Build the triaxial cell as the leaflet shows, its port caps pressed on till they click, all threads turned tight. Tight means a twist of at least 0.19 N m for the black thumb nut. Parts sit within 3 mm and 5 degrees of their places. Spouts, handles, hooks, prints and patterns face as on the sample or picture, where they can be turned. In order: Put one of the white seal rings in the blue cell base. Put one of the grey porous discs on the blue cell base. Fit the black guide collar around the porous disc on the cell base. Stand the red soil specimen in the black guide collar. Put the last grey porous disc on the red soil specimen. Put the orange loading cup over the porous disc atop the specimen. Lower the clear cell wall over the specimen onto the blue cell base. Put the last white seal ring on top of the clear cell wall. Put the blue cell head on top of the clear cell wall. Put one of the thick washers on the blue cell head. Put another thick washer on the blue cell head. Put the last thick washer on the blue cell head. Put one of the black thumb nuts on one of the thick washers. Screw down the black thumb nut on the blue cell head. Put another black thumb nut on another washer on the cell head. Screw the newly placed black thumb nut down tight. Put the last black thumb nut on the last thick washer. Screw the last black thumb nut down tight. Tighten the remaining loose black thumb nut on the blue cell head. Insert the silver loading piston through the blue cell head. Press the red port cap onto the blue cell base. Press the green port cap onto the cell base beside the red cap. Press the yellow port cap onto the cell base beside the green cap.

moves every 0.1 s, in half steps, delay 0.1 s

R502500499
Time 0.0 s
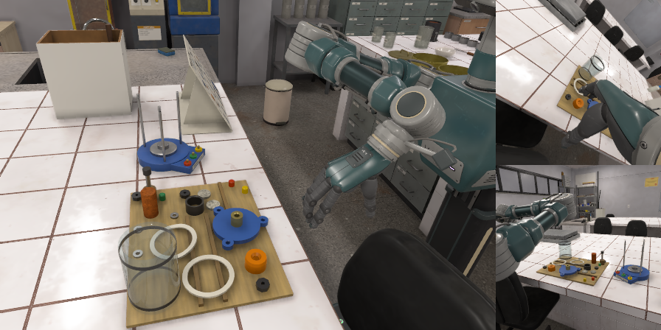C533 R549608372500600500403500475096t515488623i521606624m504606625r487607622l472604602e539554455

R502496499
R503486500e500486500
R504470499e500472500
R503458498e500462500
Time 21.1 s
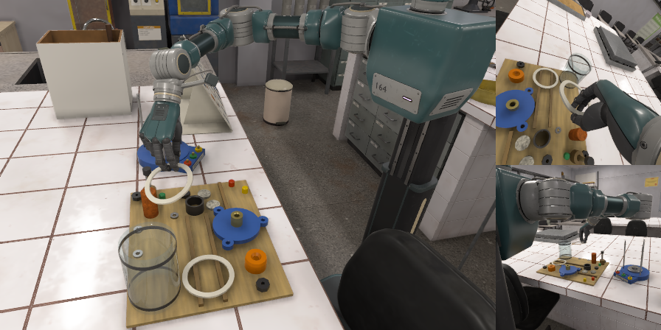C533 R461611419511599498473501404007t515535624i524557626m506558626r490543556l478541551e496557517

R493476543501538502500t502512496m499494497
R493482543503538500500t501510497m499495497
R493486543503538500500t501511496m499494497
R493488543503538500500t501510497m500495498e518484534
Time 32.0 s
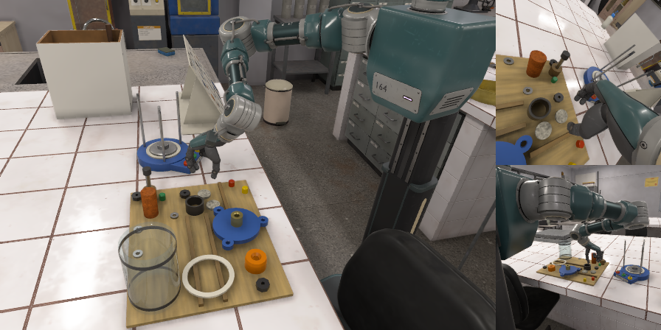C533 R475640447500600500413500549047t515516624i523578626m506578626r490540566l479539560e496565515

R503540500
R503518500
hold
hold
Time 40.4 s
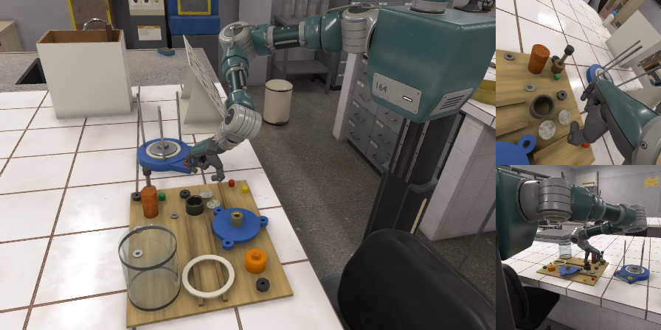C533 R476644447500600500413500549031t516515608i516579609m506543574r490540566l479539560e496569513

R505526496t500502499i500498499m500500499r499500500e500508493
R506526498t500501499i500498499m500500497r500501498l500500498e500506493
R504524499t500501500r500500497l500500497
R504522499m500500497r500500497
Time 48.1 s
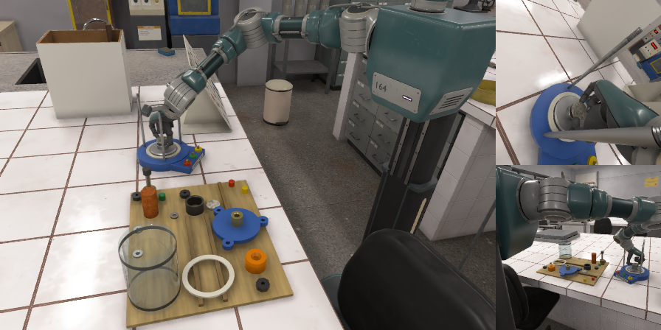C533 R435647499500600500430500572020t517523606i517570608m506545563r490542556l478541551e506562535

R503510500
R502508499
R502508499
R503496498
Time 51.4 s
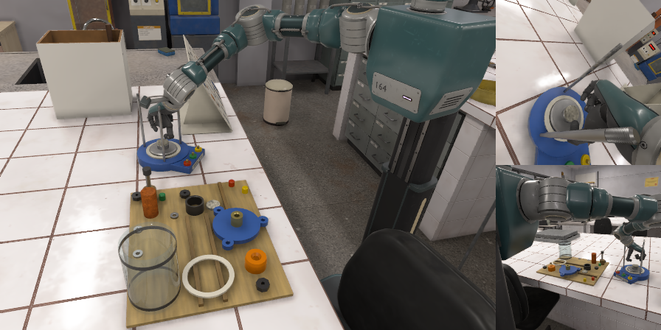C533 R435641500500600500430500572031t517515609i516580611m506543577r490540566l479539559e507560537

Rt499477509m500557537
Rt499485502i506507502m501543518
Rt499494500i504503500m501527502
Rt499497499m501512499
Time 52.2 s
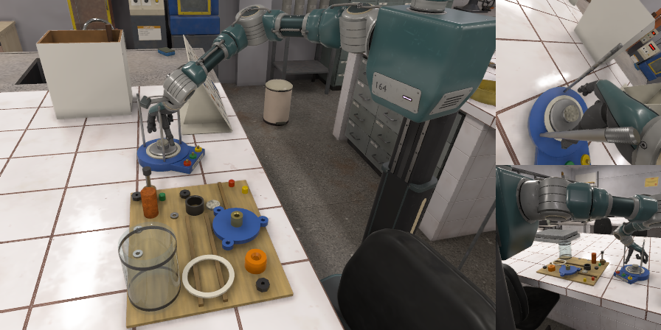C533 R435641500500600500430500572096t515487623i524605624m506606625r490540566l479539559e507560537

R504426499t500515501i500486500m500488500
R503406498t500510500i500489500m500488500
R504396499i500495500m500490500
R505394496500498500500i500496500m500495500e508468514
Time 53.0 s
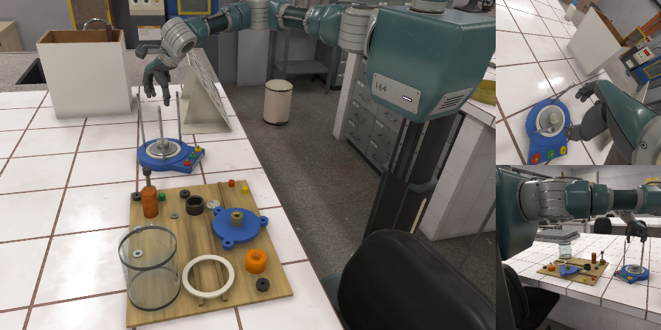C533 R437604497500600500429500570066t515504624i524586625m506586625r490540566l479539559e511551542

R546482412500482500500t500504500i500498500m500499500r500500499l501500500
R550500407500480500500t500501500i500501500m500502501r500500501l501500501
R550508407500480500500t500501500i500501500m500501500
R550508407500480500500m500501500e471500459
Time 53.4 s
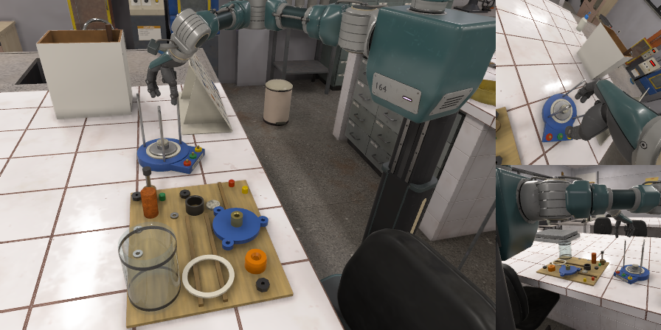C533 R446599479499600500420499560061t515508625i524584625m506584625r490540565l479539559e507550537

R549508405499480498500e471498455
R550508407499482498500
R552510406500482500500
R550510407500480500500
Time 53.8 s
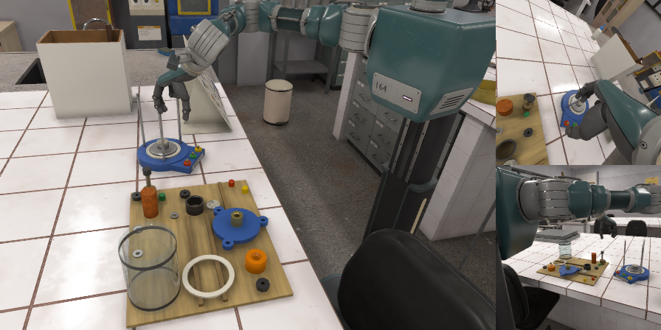C533 R456601458500600500412500548061t515508625i524584625m506585625r490540566l479539560e500551527

R550520410500480500500e473508435
R546532415500482500500
R537548429500486500500
R527564449500490500500
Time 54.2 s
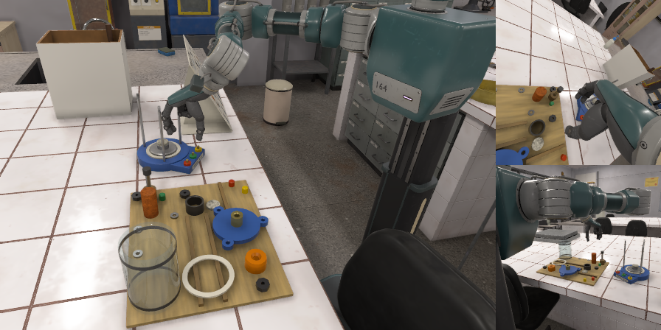C533 R466606439499600500406499535061t515508625i524584625m506585625r490540566l479539560e494553513

R517576472500494500500
R510582487e500534487
R506584495498498501500e502532493
R503582498e504532495
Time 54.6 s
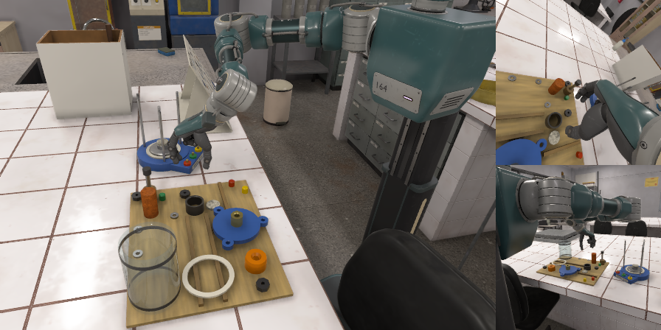C533 R470622431500600501405500530061t515508625i524584625m506585625r490540566l479539560e493561506

R503580500
R503574500500500500500
R503556500
R503532500
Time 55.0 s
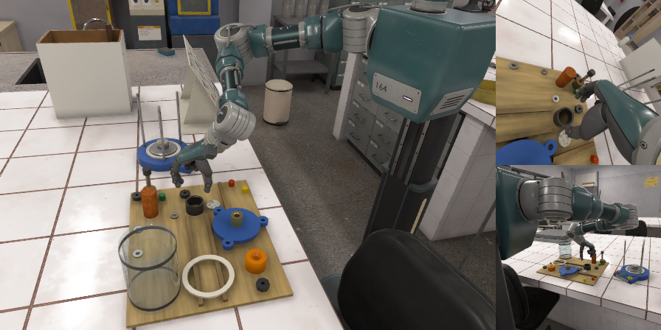C533 R470640431500600500404500530061t515508625i524584625m506585625r490540566l479539560e494568504

R503512500
hold
hold
hold
hold
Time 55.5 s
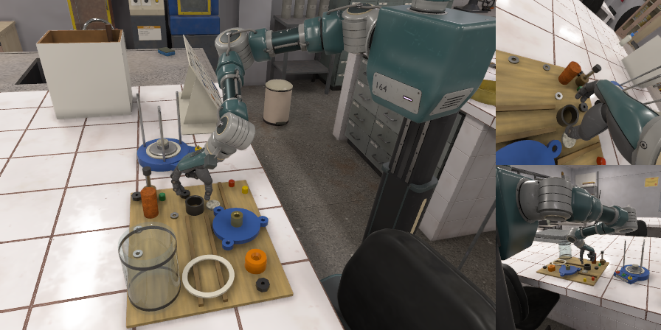C533 R470644431500600500404500530061t515508625i524584625m506585625r490540566l479539560e494571504

R504510499
R506522498
R506528498
R504524499
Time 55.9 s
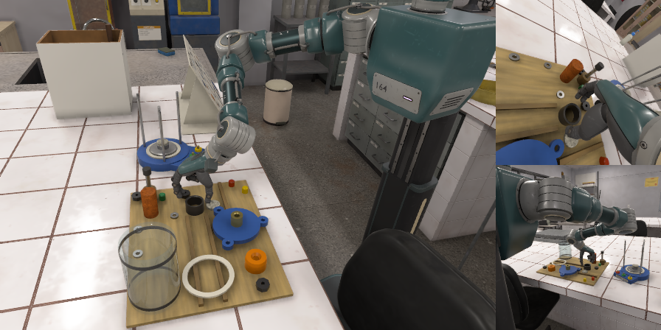C533 R470647431500600500404500530061t515508625i524584625m506585625r490540566l479539560e494572503

R503520500500500500500
R503518500e499502496
hold
R502502499
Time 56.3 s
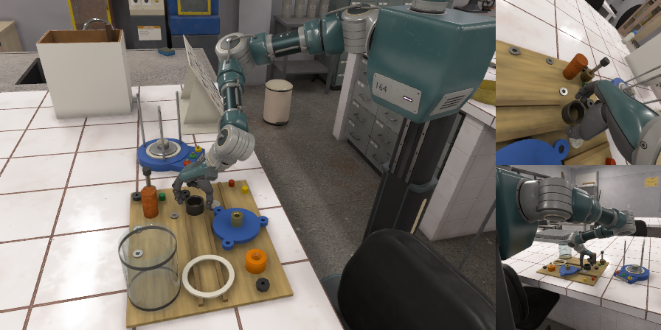C533 R470652431500600500404500530061t515508625i524584625m506585625r490540566l479539560e495574502

hold
Rt500505500i500495500m500495500
hold
Ri500495500m500495500
Rt500504500i500495500m500495500
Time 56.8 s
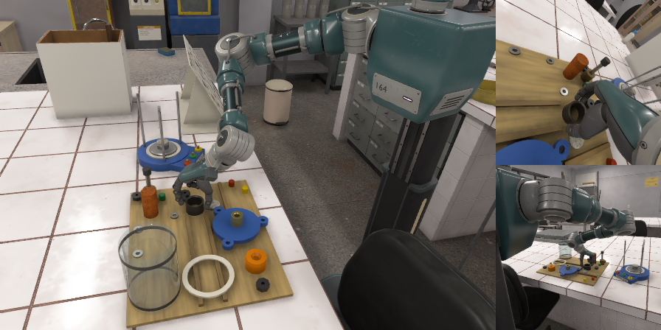C533 R470652431500600500404500530053t515512625i524580625m506581625r490540566l479539560e495574502

Rt500504500i500495500m500495500
Rt500504500i500495500m500495500
Rt500504500i500495500m500495500
Rt499499500i500495500m500500499
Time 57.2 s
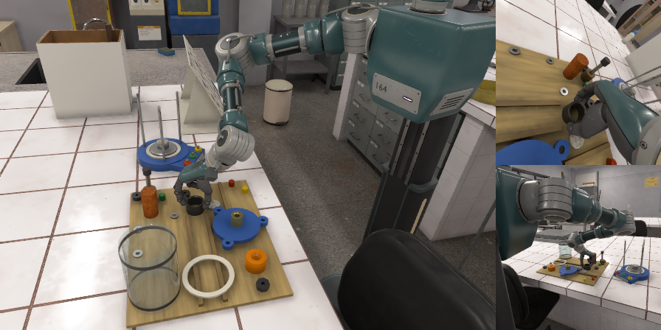C533 R470652431500600500404500530045t515515625i524575625m506576626r490540566l479539560e495574502

Rt500502500i500499500m500499500
Rt500508499i500499500m500497499r500500498l500500499
Rt501515498i499497499m500494499r500500497l500500497
Ri499495499
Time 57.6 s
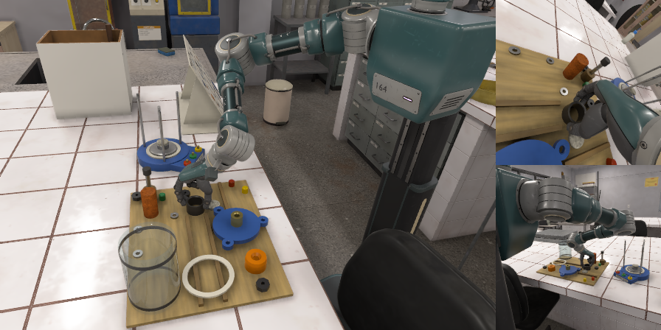C533 R470652431500600500404500530044t515516625i524574626m506575625r490540565l479539559e495574502

Rt501514498i499493499m500492498r500500497l501500497
Rr500500497l501501498
Rl501501498
Rr500500497l500500498
hold
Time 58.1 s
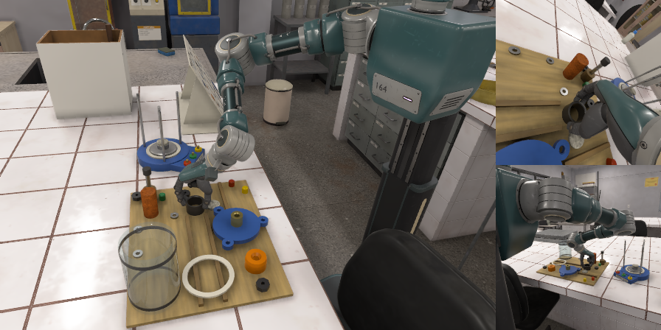C533 R470652431500600500405500530042t515517624i524573625m506575625r490540561l479540555e495574502

R504486499r500501497l500500498
R504464499
R502434499
R502408499r500501498l500501498
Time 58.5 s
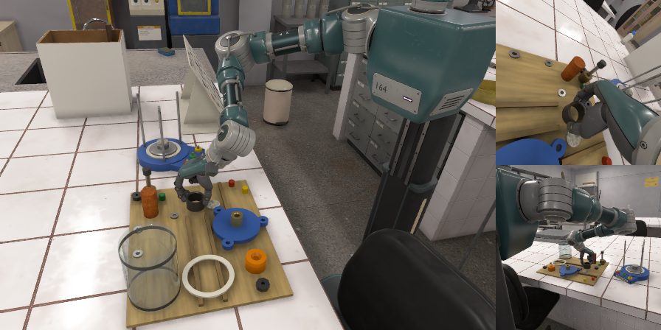C533 R471647431500600500405500530042t515517624i524573626m506575625r490541558l479540553e494573503

R501394502e493452518
R498390507500502500500e494446519
R491396522500506500500r499501499l500501499e499448528
R481406542502510499500
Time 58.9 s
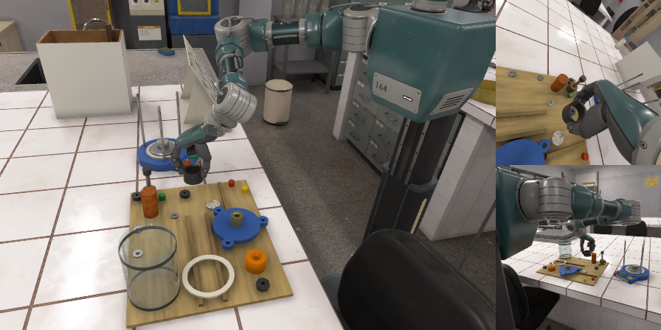C533 R470624432499600500405500531042t515517624i524573626m506575625r490542556l478541551e493563506

R469420561500514500500
R462438579500516500500
R458454587500518500500
R455462589500520500500e528478564
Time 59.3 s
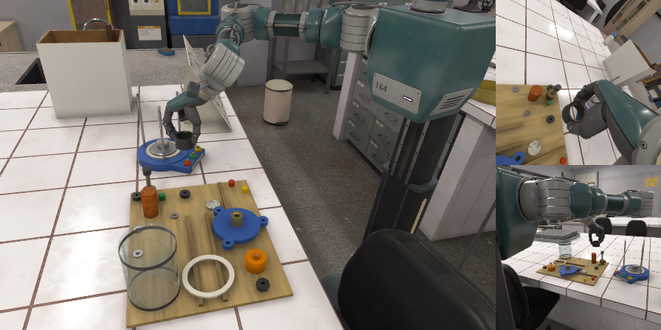C533 R462608447500600500409500541042t515517624i524573626m506575625r490542556l478542551e496555518

R455464589500520500500e530480560
R456464591500518500500e531484554
R456464591500520500500
R454464592501520502500
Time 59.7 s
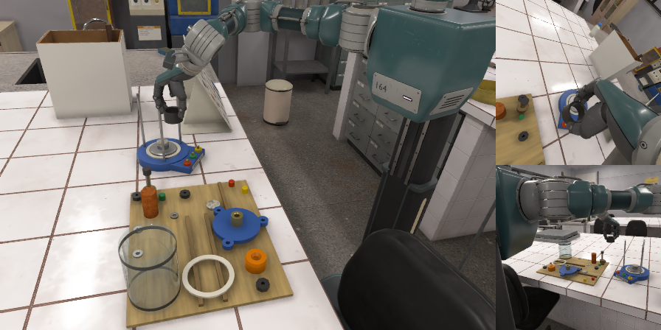C533 R452601467500600499416501554042t515517624i524573626m506575625r490542556l478542551e502551531

R454464592501520502500
R454466592500520500500
R458482587500518500500
R463508578501516502500
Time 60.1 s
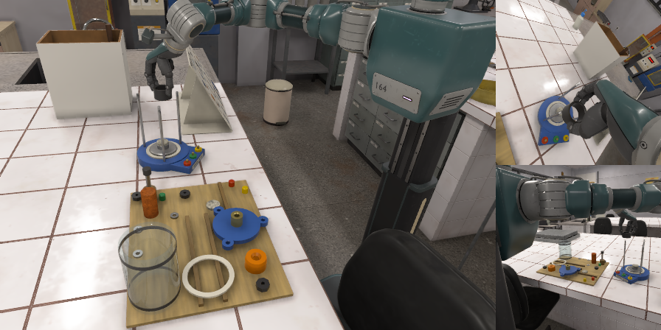C533 R441594488500600499425501566042t515517624i524573626m506575625r490542556l478542551e508549539

R472538559501514502500
R484566535501508502500e504508505
R495582516501504502500
R501586504
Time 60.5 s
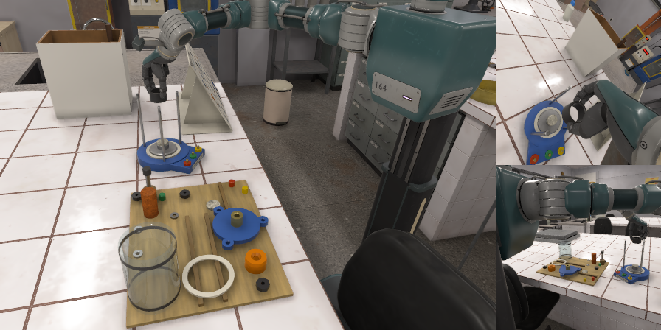C533 R435604499500600499430500572042t515517624i524573626m506575625r490542556l478542551e511550542

R503588500
R504588499
R504586499
R503582498
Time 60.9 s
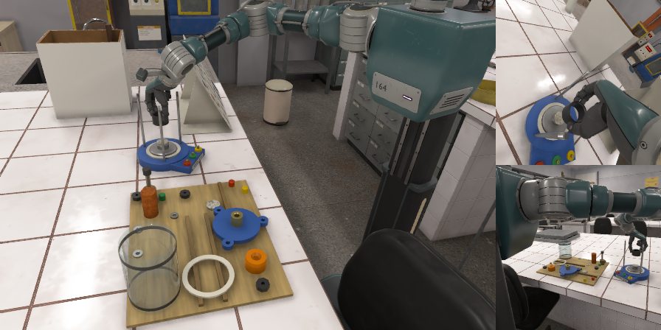C533 R435624499500600500431500572042t515517624i524573626m506575625r490542556l478542551e510555541

R502566499e488512484
R503542498e490506487
R504518499e495504494
Re498504497
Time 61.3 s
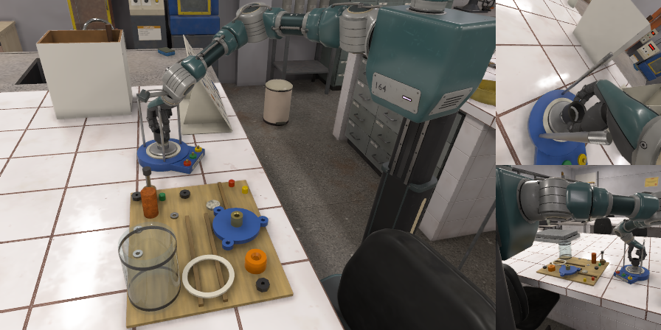C533 R435637499500600500431500572042t515517624i524573626m506575625r490542556l478542551e508558538

hold
R502498499
hold
hold
hold
